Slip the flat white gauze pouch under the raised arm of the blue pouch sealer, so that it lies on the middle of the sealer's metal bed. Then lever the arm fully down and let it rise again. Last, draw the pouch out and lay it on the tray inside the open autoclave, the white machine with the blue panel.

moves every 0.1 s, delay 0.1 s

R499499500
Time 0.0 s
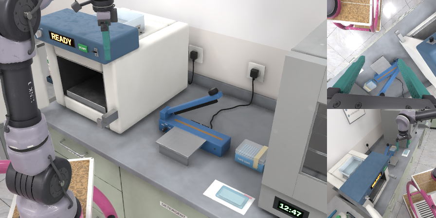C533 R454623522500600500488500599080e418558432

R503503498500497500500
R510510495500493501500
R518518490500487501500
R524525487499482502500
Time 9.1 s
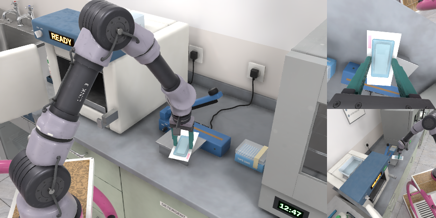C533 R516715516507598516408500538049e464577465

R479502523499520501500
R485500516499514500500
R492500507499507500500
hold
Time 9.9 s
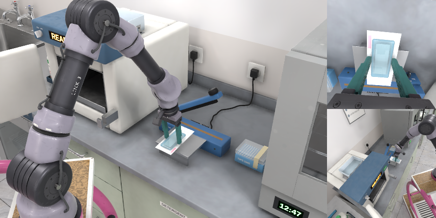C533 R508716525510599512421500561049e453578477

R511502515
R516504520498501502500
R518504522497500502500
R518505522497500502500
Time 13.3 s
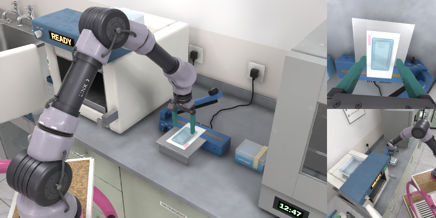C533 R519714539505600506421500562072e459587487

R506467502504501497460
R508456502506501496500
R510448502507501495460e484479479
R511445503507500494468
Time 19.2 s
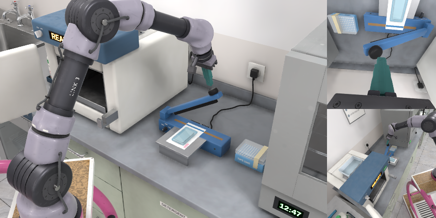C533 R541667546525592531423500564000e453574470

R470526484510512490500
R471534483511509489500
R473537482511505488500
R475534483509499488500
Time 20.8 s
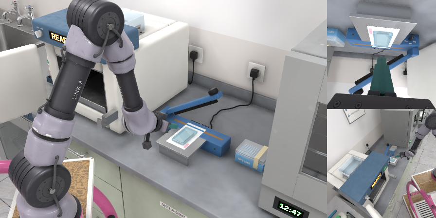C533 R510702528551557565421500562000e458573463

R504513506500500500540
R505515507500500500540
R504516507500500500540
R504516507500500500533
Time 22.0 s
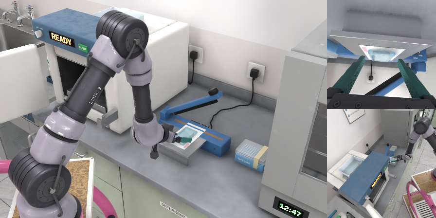C533 R516720536551557565421500562079e472589477

hold
hold
hold
R499499500500500500470
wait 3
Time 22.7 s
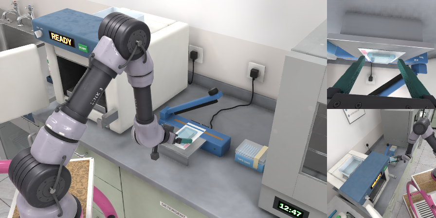C533 R516721536551557565421500562079e473590478

hold
hold
hold
R500499500500500500492
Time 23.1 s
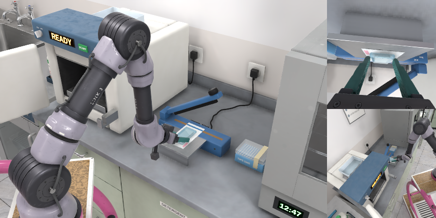C533 R516721536551557565421500562053e473590478

hold
hold
hold
hold
hold
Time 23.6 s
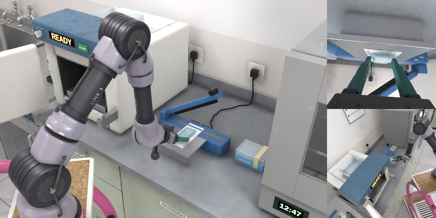C533 R517721536551557565421500562048e473590478

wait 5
R492491495500503500500
R483482491499508501500
R473475490499513501500
R467473491498517501500
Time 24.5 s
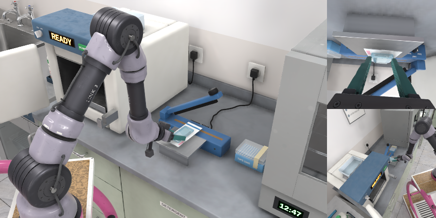C533 R512717534555558560426500568048e468586477

R460473492498519502500
R456473493498519502500
R452475493499518502500
R449477493499517502500
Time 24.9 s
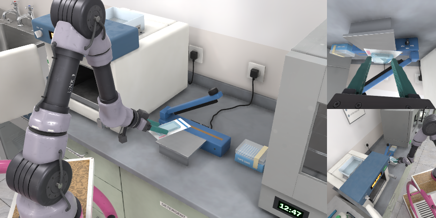C533 R495705530567561542447500585048e445575477

R447479495499516502500
R446481497499514501500
R445484498499511501500
R445486499499509501500
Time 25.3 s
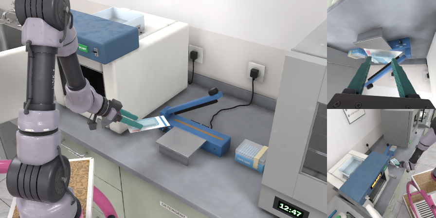C533 R473697528573563527466500594048e425569472

R445488502499506501500
R445490505499504501500
R444493507
R444495510500499500500
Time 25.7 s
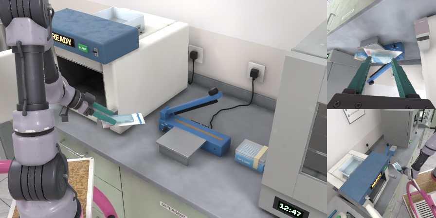C533 R449692529574564520474500596048e414567470

R445497514500496499500
R446499518500493499500
R447502523501490499500
R449505527501487499500
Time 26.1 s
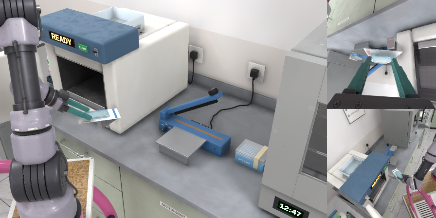C533 R425692536573563526466500594048e406569473

R453507532501484498500
R457508536501481498500
R464509540502480498500
R470510542502480498500
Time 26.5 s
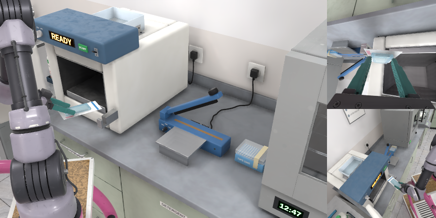C533 R406695550566561544445500583048e399574481

R477511544502481498500
R483510544502482498500
R490507538502487499500
R495504528501492500500
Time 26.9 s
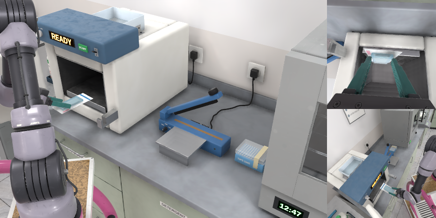C533 R396700569554558561425501566048e397581490

R499502515
hold
R500499500501499500500
hold
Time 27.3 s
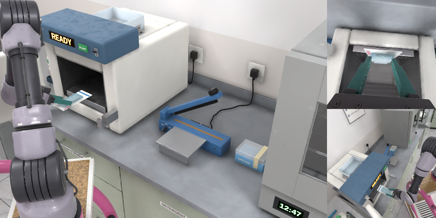C533 R396701575551557564422500562048e398583494

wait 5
R500499499
hold
hold
hold
R506501510
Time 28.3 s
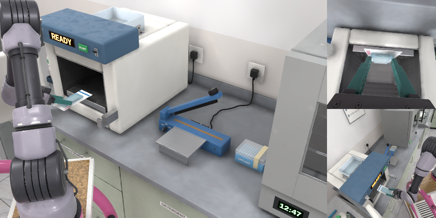C533 R396701575551557565421500562048e399583494

R512502521
R519503532
R521502538500499500500
R523503539
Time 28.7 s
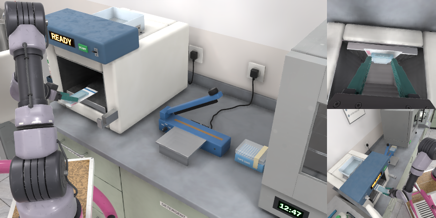C533 R402702585551557564422500562048e401586497

R523504537
R523504534
R522503531
R520504527
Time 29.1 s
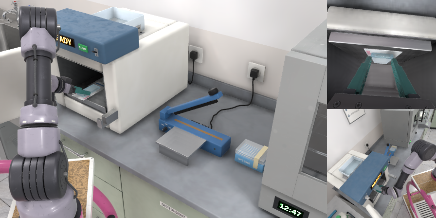C533 R412704601551557564421500562048e408592505

R519506523
R514508517
R509510511
R503506505
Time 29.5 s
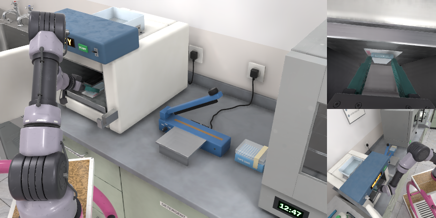C533 R419708610550557565421500562048e412597510

hold
hold
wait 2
R500499499500500500532
hold
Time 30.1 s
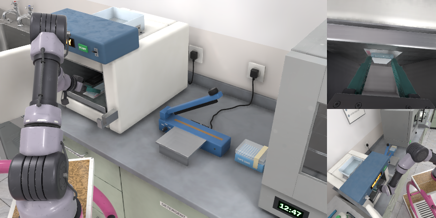C533 R420709611550557565421500561048e412599511

hold
hold
R498497498
R495491494
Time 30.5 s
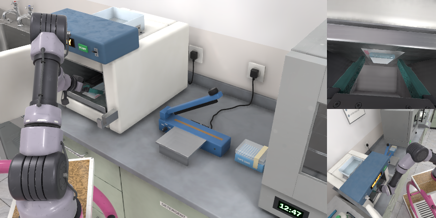C533 R420709611550557565421500561080e412599511

R490485487
R482484478
R476485470
R472488465
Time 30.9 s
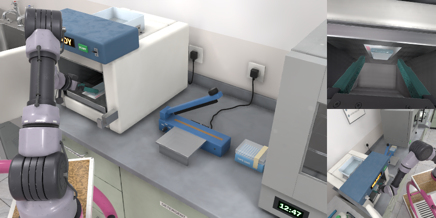C533 R414704605550557565421500561080e410594507

R471491462
R469493461
R469493461
R471493462
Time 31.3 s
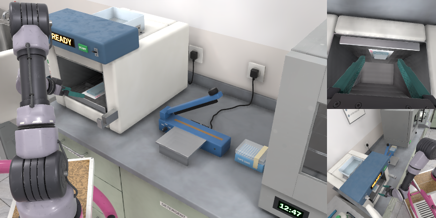C533 R402700588550557565421500561080e404587499

R473494465
R479495473
R485496482
R493497490
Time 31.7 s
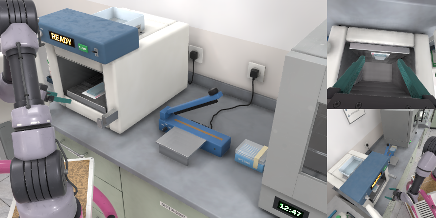C533 R392698575550557565421500561080e397582492

R497499496
hold
hold
hold
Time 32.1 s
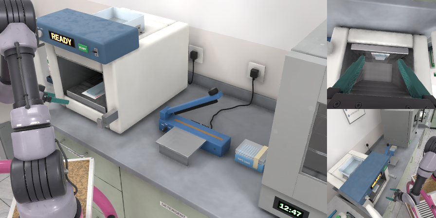C533 R390697574550557565421500561080e396582491

hold
hold
hold
hold
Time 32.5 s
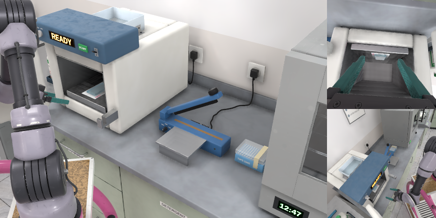C533 R391697574550557565421500561080e396582491

hold
hold
hold
hold
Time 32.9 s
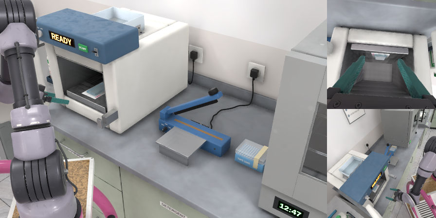C533 R391697574550557565421500561080e396582491

done
